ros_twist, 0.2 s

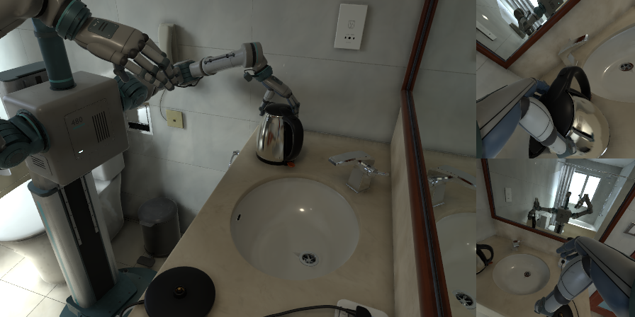R 474 -88 465, 5 45 -89, 98 17 14, 93, tips 15 -10 122, 21 103 119, 4 105 123, -13 105 119, -28 101 98. L 499 470 168, -1 -1 -100, -96 -28 1, 93, tips 15 9 122, 22 -107 116, 4 -109 121, -12 -108 118, -28 -102 98. Camera 944 -549 683, -43 73 -53, 86 51 0

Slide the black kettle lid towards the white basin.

right_twist: {linear: {x: 0.000, y: 0.000, z: 0.000}, angular: {x: 0.00, y: 0.00, z: 0.00}}
right_gripper: {position: 0.093}
right_thumb: {thumb_x: 0.000, thumb_y: 0.000, thumb_z: 0.000}
right_index: {index_x: 0.000, index_y: 0.000, index_z: 0.000}
right_middle: {middle_x: 0.000, middle_y: 0.000, middle_z: 0.000}
right_ring: {ring_x: 0.000, ring_y: 0.000, ring_z: 0.000}
right_little: {little_x: 0.000, little_y: 0.000, little_z: 0.000}
left_twist: {linear: {x: 0.000, y: -0.009, z: -0.003}, angular: {x: 0.00, y: -0.04, z: -0.70}}
left_gripper: {position: 0.088}
left_thumb: {thumb_x: 0.000, thumb_y: 0.000, thumb_z: 0.000}
left_index: {index_x: 0.000, index_y: 0.000, index_z: 0.000}
left_middle: {middle_x: 0.000, middle_y: 0.000, middle_z: 0.000}
left_ring: {ring_x: 0.000, ring_y: 0.000, ring_z: 0.000}
left_little: {little_x: 0.000, little_y: 0.000, little_z: 0.000}
